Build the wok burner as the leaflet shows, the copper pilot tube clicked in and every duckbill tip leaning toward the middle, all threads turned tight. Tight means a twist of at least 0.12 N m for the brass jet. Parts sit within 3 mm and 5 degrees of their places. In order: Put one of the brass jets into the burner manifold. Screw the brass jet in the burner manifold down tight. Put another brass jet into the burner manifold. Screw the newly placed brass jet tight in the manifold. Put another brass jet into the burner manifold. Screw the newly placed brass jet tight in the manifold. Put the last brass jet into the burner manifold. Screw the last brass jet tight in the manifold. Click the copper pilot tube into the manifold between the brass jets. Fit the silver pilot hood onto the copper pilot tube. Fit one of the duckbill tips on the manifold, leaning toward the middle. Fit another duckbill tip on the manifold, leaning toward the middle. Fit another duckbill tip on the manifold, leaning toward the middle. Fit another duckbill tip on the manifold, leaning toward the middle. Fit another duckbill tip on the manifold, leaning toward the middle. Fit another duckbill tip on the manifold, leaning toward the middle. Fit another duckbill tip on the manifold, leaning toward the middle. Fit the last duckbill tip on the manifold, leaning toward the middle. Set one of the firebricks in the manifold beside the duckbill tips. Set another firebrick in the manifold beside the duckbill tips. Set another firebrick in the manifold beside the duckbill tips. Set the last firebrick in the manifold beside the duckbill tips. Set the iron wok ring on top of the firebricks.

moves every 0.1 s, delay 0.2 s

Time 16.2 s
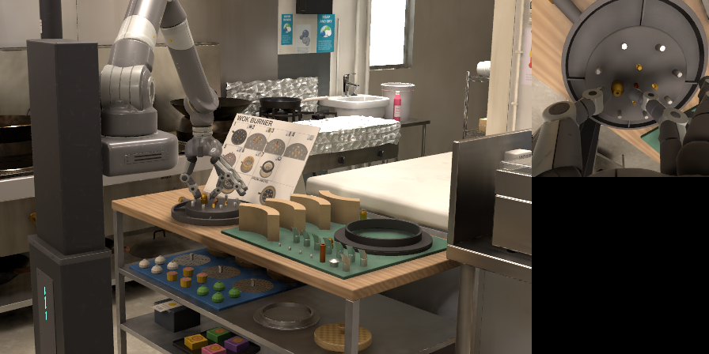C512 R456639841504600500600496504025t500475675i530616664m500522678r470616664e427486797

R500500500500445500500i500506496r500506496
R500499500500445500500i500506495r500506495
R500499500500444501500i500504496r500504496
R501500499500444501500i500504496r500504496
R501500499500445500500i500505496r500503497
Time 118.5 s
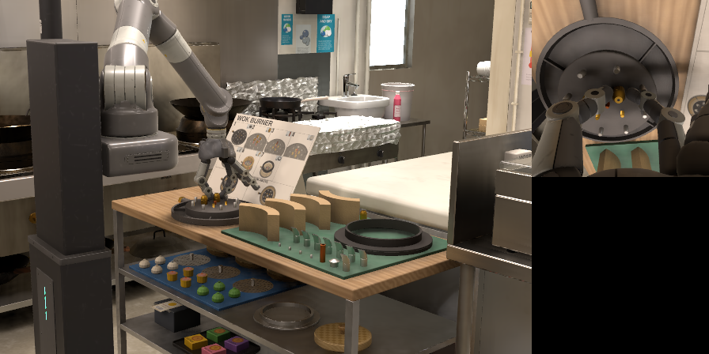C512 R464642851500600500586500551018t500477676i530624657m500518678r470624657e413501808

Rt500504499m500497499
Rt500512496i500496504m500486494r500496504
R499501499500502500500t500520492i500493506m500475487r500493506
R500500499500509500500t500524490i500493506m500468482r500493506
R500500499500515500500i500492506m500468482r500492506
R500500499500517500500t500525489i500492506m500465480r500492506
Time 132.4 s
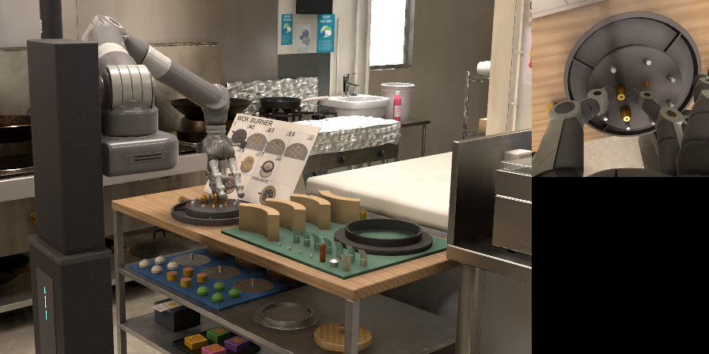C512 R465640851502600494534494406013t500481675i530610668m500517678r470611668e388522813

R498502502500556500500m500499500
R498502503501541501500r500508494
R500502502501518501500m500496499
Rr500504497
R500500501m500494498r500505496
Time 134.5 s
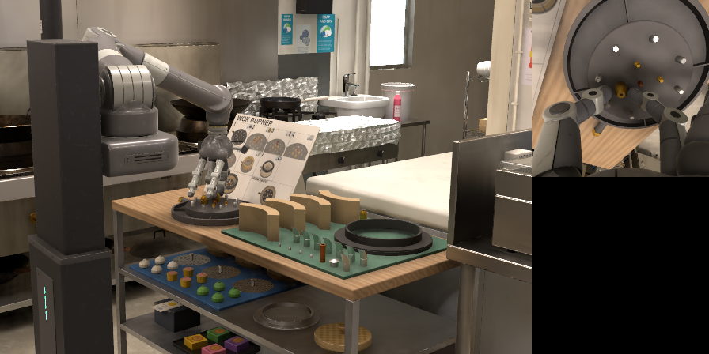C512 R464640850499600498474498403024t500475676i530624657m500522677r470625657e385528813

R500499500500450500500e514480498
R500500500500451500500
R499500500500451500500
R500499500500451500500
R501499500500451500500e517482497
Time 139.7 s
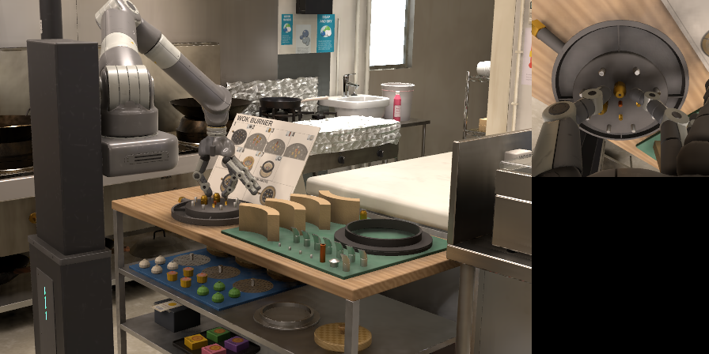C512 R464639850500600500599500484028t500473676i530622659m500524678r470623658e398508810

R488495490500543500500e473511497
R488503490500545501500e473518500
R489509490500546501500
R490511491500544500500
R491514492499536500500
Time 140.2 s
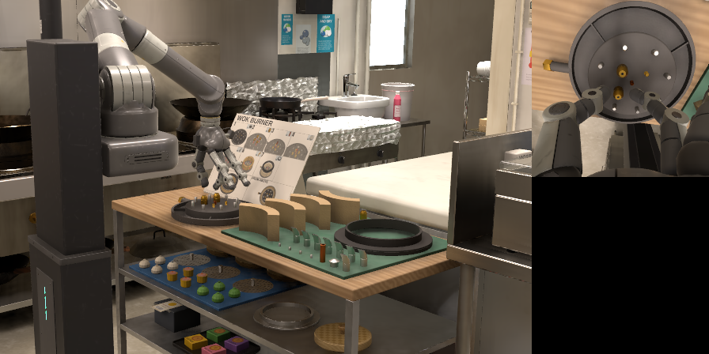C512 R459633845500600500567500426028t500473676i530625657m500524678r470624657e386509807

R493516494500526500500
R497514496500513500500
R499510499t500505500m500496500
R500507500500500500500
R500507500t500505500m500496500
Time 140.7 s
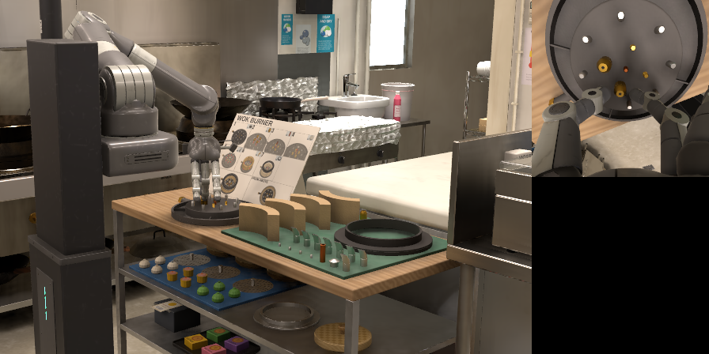C512 R455640842500600500514500401028t500473676i530625657m500524678r470624657e378519808

Rt500505500m500496500
Rt500501500m500496500
Rt500504498m500495498
Rt500513495i500497503m500481492r500495504
Rt500522490i500493506m500469484r500493506
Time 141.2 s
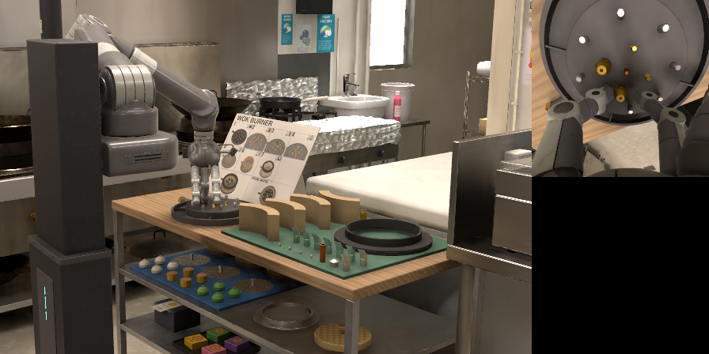C512 R455643842500600500514500401018t500478676i530625657m500520678r470624657e378521808

Rt500524489i500492507m500466482r500492506
R500499499500501500500t500524489i500492506m500466482r500492506
R500499499500507500500i500492506r500492506e496506500
R500499500500514500500i500492506m500466483r500492505
R500499500500517500500i500492505r500492505
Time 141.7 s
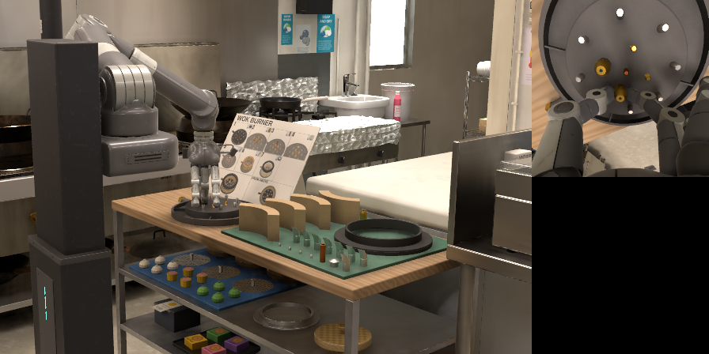C512 R455643842500600500512500401014t500480675i530615665m500518677r470615665e378521809

R501499499500518500500i500494504r500492505
R501499499500518500500r500492505
R501499499500517500500i500496502r500492505
R501499499500517500500r500493504
R501499499500518500500
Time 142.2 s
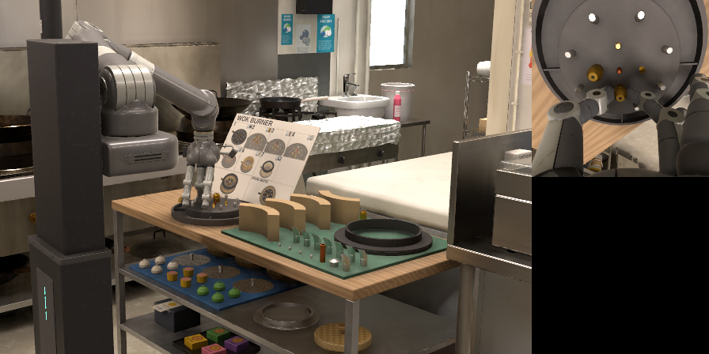C512 R455643842500600500480500402014t500480675i530606671m500517677r470602673e376525809

R501499499500518500500i500496502r500498501
R501499499500516500500
R501499499500510500500i500496502r500499500
hold
Ri500497501r500499500
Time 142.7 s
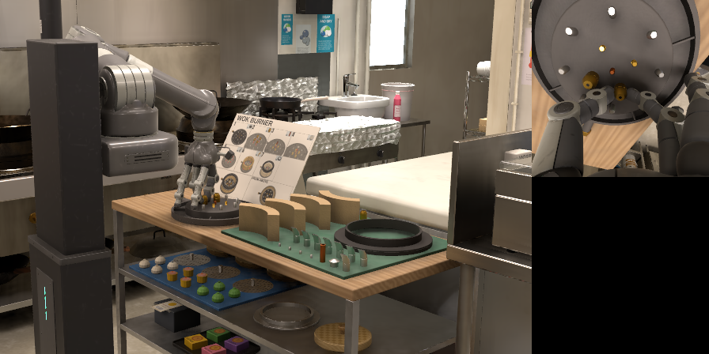C512 R455643842500600500452500412014t500480675i530600674m500517677r470597676e374529808

Rr500498500
Rt500518492m500474488r500499500
Rt500506498i500501500m500491497
Rt500499500i500502499m500501500r500502500
Rt500498500m500502500
Rt500497500m500503500
R501499499t500497500m500503500
hold
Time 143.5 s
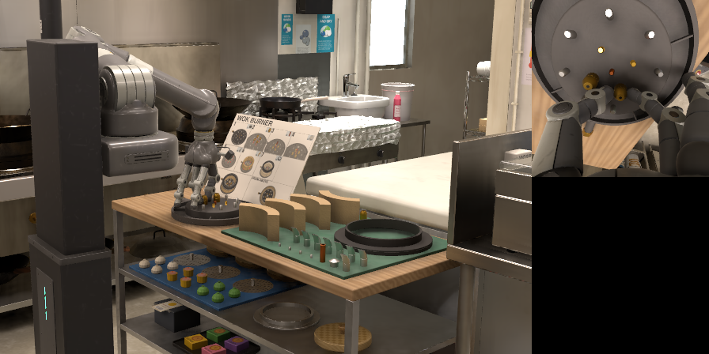C512 R455643842500600500451500413019t500478676i530598675m500520677r470597676e374529808

Rt500498500i500506497r500506497
Rt500498500i500515491m500501500r500515491
Ri500519488m500501500r500521487
Ri500516489m500502500r500519487
Rt500499500i500512491r500513490
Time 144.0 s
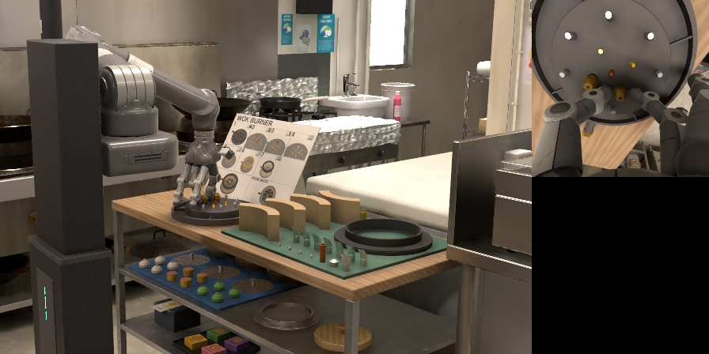C512 R455642842500600500451500413025t500475676i530608669m500523678r470606671e374529809

R500497500i500507494e497502499
R500492500i500504496r500505496
R504482499500497500500i500502498
R510472499500490500500
R525470496500476500500i500501499
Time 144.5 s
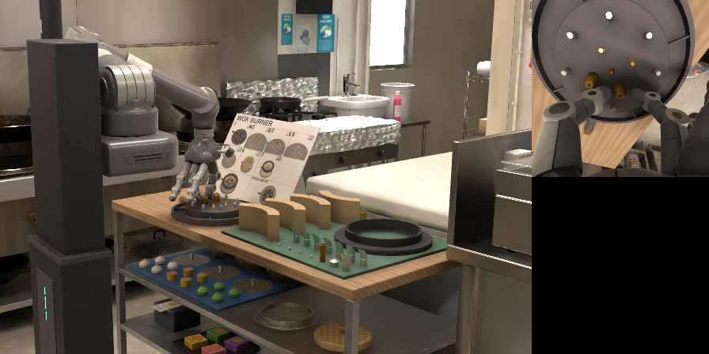C512 R455640842500600500451500413028t500474676i530623658m500525678r470622659e373529808

R538475495500462500500r500501499
R545483495499456500500
R546490494499455500500i500501500
R545495494500455500500e548482505
R545497494500455500500e547486503
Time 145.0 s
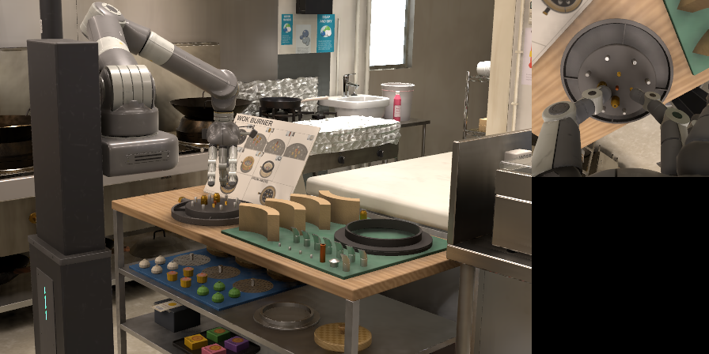C512 R473627840500600499510499401028t500473676i530624657m500525678r470625657e388513809

R545497494500455499500e547486500
R545497494500455499500e547487497
R545497493500455499500e547489495
R545497494500455499500
R545497494500455499500
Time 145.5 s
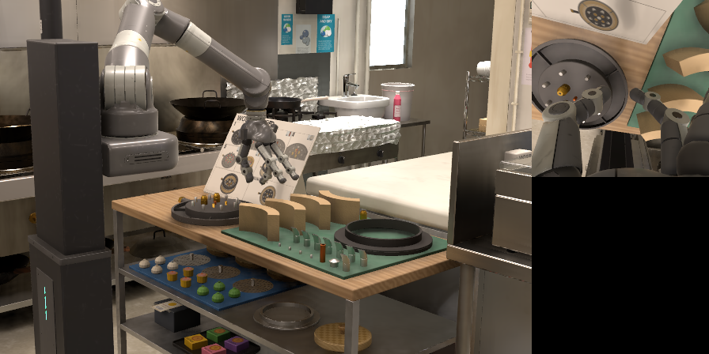C512 R497626836501600499583499444028t500473676i530625657m500525678r470625657e415504810

R545497494501455499500
R545497494501455499500
R545497493501455499500e543499486
R545498493501455499500
R545498494501455499500
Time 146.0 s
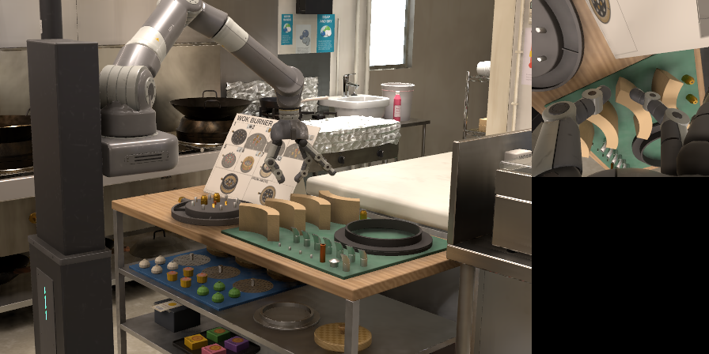C512 R522624833502600501596497528028t500473676i530625657m500525678r470625657e442500804

R545497494501455499500
R545497493501455499500
R545498493501455499500
R545498494501456499500e540519482
R546501494501455500500
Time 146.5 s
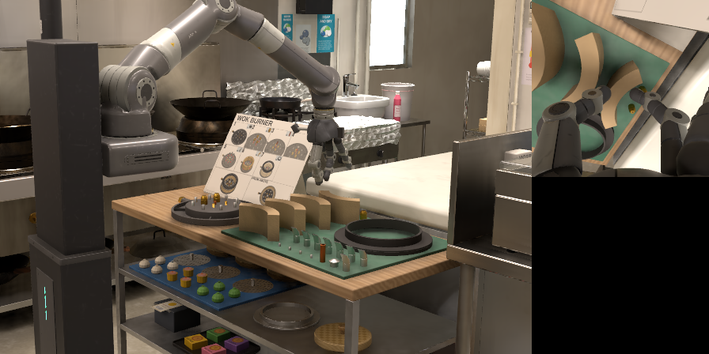C512 R547623830501600504540496591028t500473676i530625657m500525678r470625657e467503794

R544506494501455500500
R541517494502459500500
R537527495502464500500
R525531497501476499500
R511529500501489499500
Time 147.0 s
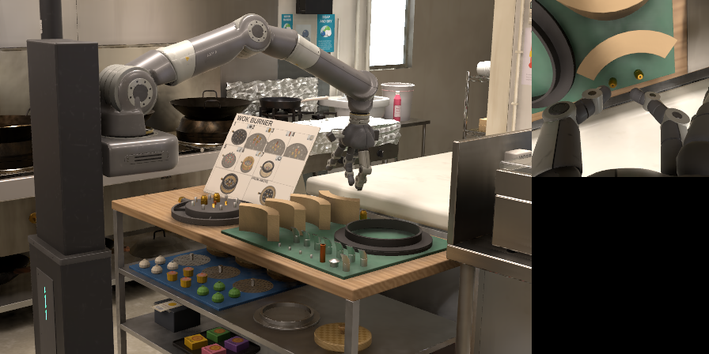C512 R571628827497600504460495591028t500473676i530625657m500525678r470625657e489519783

R502518501
hold
R500500500
hold
R500500501
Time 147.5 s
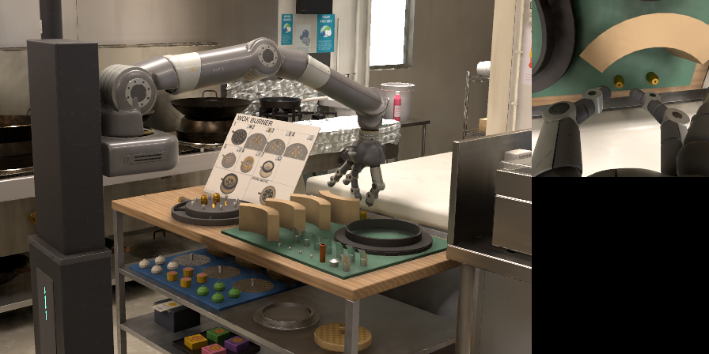C512 R576638826497600505446494584028t500473676i530625657m500525678r470625657e496534780

hold
R500503500
R501510500
R501517500
R501519500
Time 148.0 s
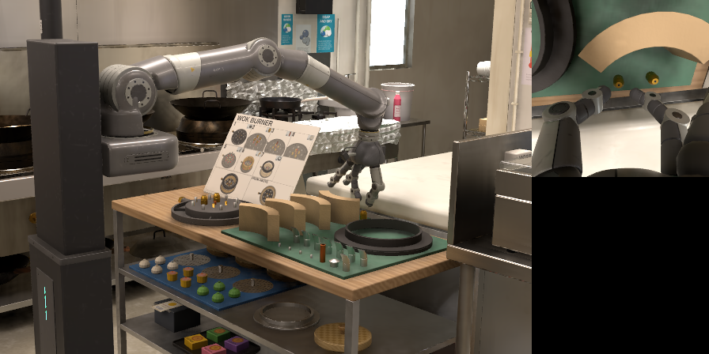C512 R576639826497600505446494584028t500473676i530625657m500525678r470625657e496534780

R500518500
R500514500
R500511500t500505500m500496500
hold
R500502500t500505500
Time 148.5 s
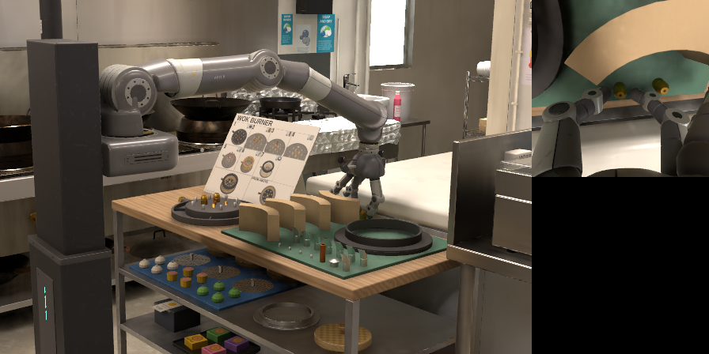C512 R576648826497600505446494584028t500474676i530625657m500525678r470625657e497542780

Rt500505500m500496500
Rt500505500m500496500
Rt500501500m500501500
R499500500t500505498i500498501m500493497r500498502
Rt500510496i500495505m500484494r500494505
Rt500515494i500493506m500477491r500493506
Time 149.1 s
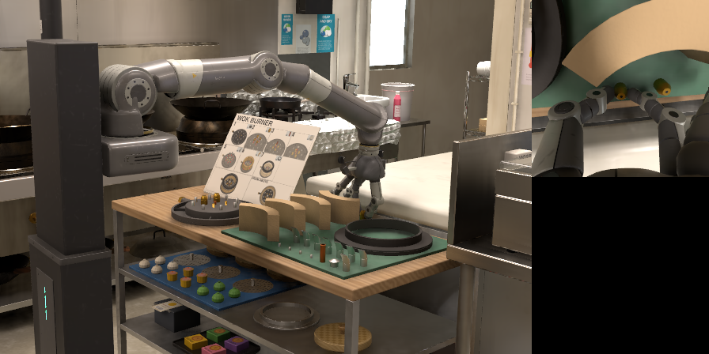C512 R576649826497600505446494584018t500479676i530625657m500521678r470625657e498543780

R500498500t500514494i500492506m500478491r500492506
R500493500t500515494i500492506m500478491r500492506
R500484500i500492506r500492506
R500474500i500492505r500492505
R500462500i500492505r500492505
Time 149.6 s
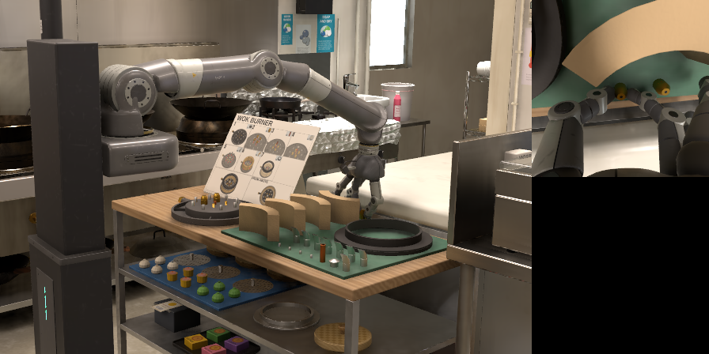C512 R576648826497600505446494584015t500481675i530615665m500519677r470615665e497542780

R500449500i500492505r500492505e492469502
R497441500499498500500i500492505r500492505
R489439500499495500500i500492504r500493504
R478448501500490501500
R463466502500483501500
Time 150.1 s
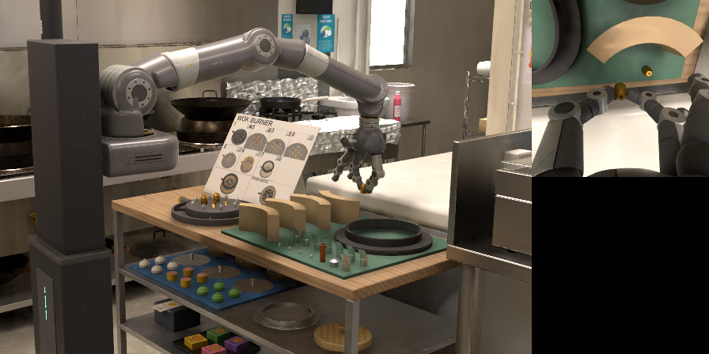C512 R576625827498600505445495583015t500481675i530603673m500519677r470603673e494526781

R452483502499477500500i500496501r500498501
R444498504499474500500
R441509504499472501500
R440515503499472501500
R440516504499472501500e477477501
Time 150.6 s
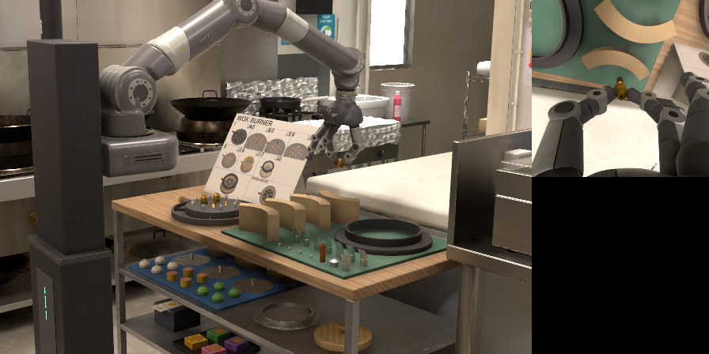C512 R555610828497600504420495560015t500481675i530595676m500519677r470598675e480499779

R439515504499472501500e478481502
R438515505500472501500e480483500
R440516503500472500500e481486500
R441516503500472500500e482489502
R439515504499471501500
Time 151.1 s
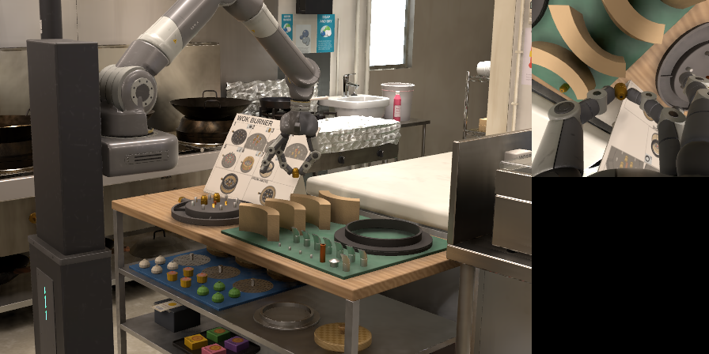C512 R521619830495600501401495509015t500481675i530594676m500519677r470598675e468486779

R439515504499472501500e489493501
R440516503500472501500e495496499
R441516503500472500500e496498501
R443516504500473500500e495501505
R446517504500475501500e496505509
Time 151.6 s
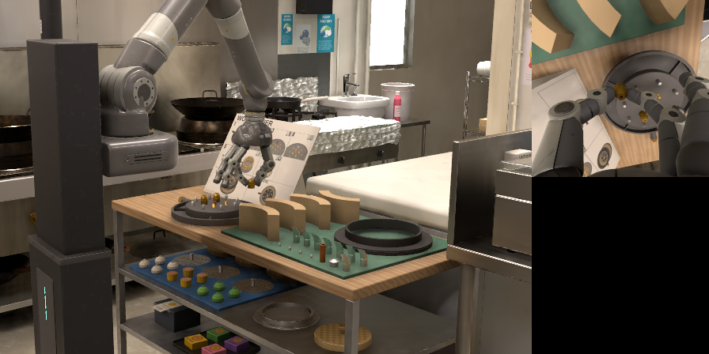C512 R488628832495600498410495456015t500481675i530594676m500519677r470598675e460482780

R460518503500482501500e496507511
R476516501500489500500e497508511
R489510500500495500500e499506506
Re501502502
hold
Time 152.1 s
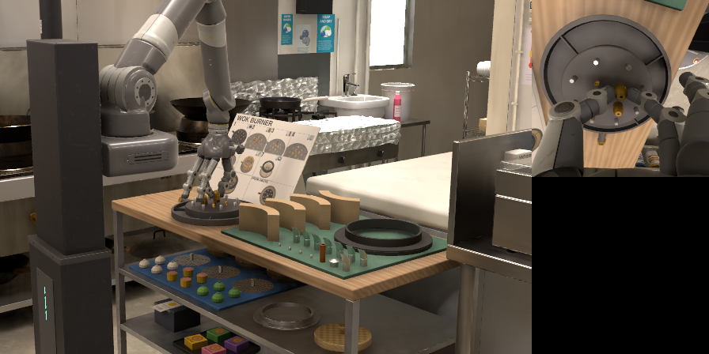C512 R464637833497600496435495425015t500481675i530594676m500519677r470598675e457484784

R501499500500500501500
R500500500
hold
hold
R499502500
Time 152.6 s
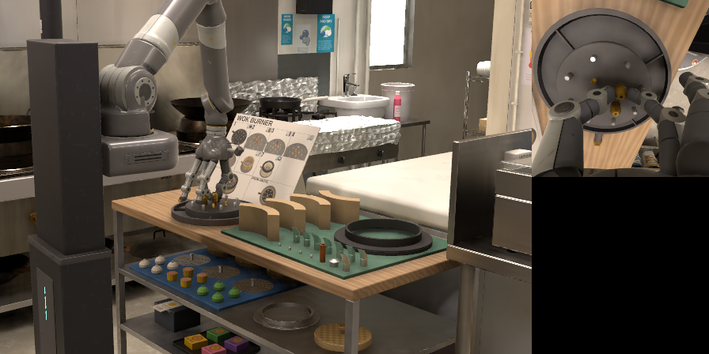C512 R463638833496600496436495424015t500481675i530594676m500519677r470598675e458485785

R498504501
R499505501
R500505500
R500505500
R500505500
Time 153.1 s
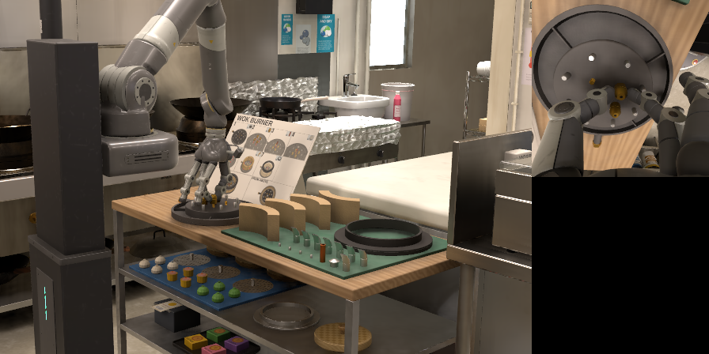C512 R462640834496600496436494424015t500481675i530594676m500519677r470598675e458486786

hold
R500501500
hold
hold
R500500500499512500500t500513495m500480493r500499500
R501500500499526500500t500512495m500482493
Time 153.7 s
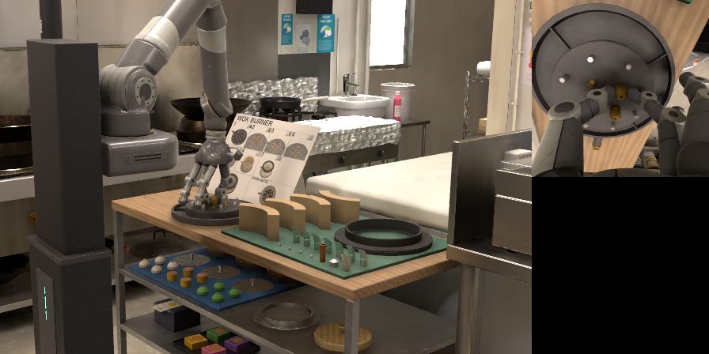C512 R462641834496600496436495424015t500481675i530594676m500519677r470598675e458487787

R501500500500540499500t500511496m500483494r500499500
R501500500500551499500t500510496m500484494r500498501e485496505
R502500500500555500500
R502500499500556500500m500485495e484497504
R502500499500556500500t500509497
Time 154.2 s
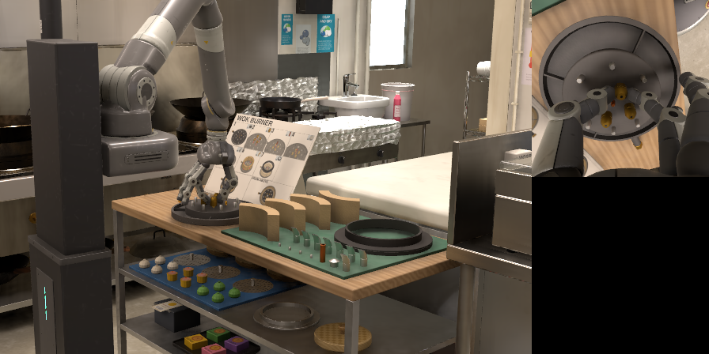C512 R463641834495600498402494482015t500481675i530594676m500519677r470596676e454486788

R501500499500556500500m500485495
R501500499500556500500
R501500499500556500500e475498509
R501500499500556499500
R501500499500556499500
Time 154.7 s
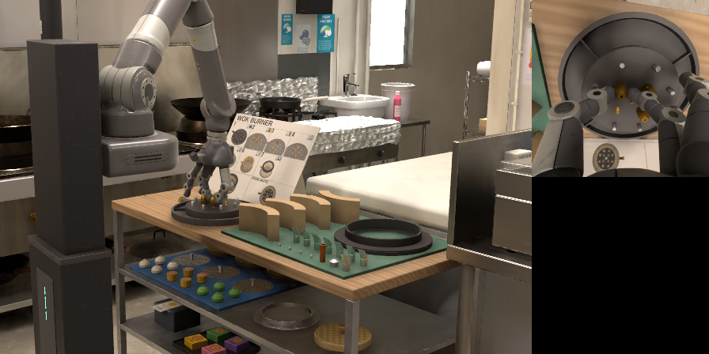C512 R463641833495600504438494578015t500481675i530594676m500519678r470595677e445484791

R500500498500555500500m500486495
R499500498500555500500
R499500499499556500500
R499500499499556500500
R499500499500556500500e459513512
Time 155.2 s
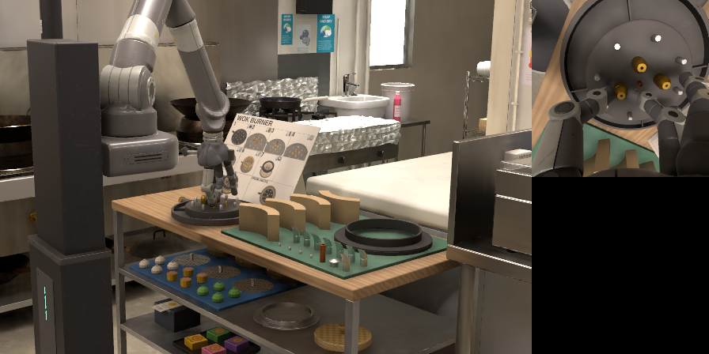C512 R463641832502600506540494591015t500481676i530594676m500519678r470595677e430485796

R499500499500556500500
R498499500500556500500
R499500501500556500500
R499500501500555499500
R499499501499555499500e465526510
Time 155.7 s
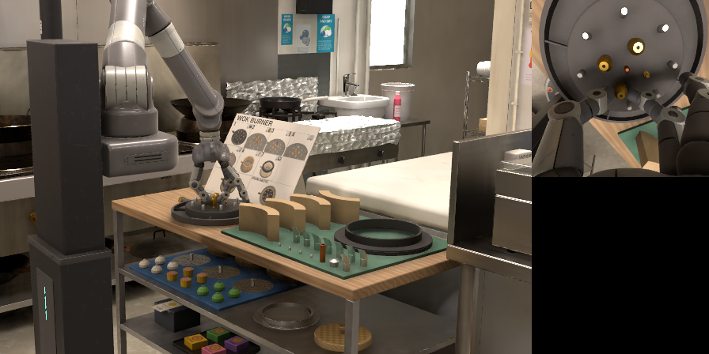C512 R462641832505600501600495507015t500480676i530594676m500519678r470595677e409492802

R499499501500556500500
R500500502500556500500
R500499502500556500500e477527507
R500499502500556500500
R501500502500556500500
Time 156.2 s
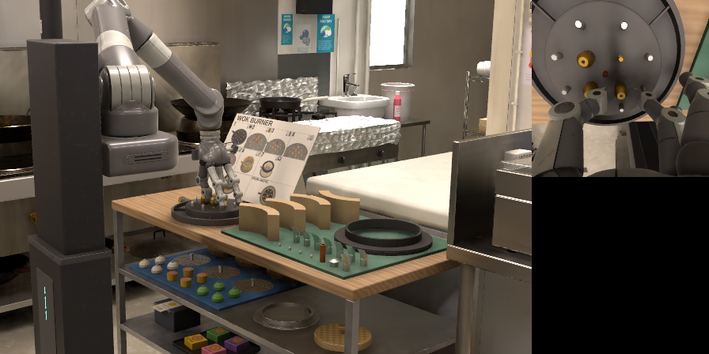C512 R462641833503600496554495416015t500480676i530594676m500519678r470595677e392505807

R502499501500556500500
R501499501500556500500
R502499501500554500500t500507497m500489496e492523505
R502499500500545500500t500502499m500496499
R501499500500530500500t500499500m500501500
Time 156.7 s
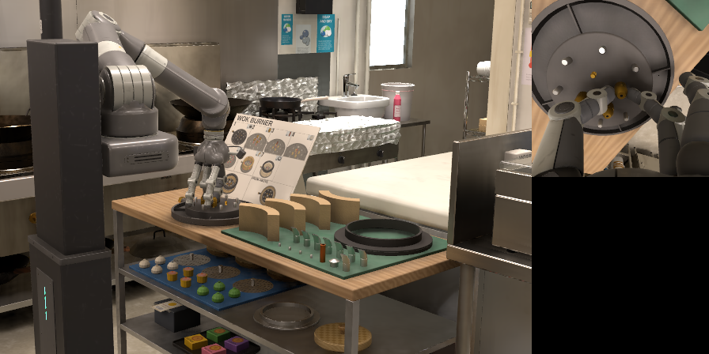C512 R462641834498600495451494413015t500481676i530594676m500519678r470595677e385519810

R501498499501504500500t500498500m500502500
R500497498501480500500t500497500m500503500
R500497498501462499500t500497500
R500497498501451499500t500497500i500504498r500504498e507480495
R500498499501446500500t500497500i500513493r500515492
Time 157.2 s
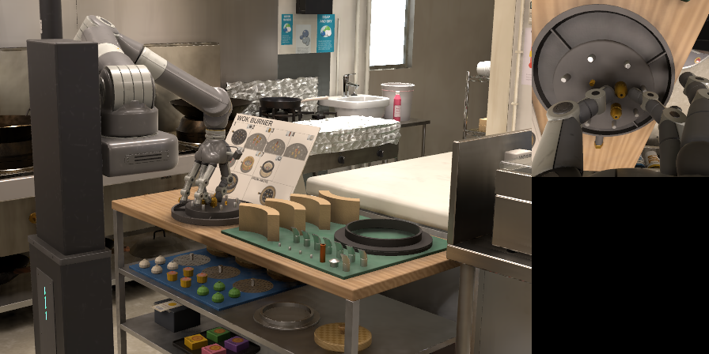C512 R463640833497600496440495420021t500478676i530594676m500522678r470595677e383522811

R500499499500444500500i500517491r500518490
R500499499500444500500i500520488r500516490e514477495
R500500499500444500500r500514490
R500500500500444500500i500510493r500512491
R500500500500444500500i500508494r500508493
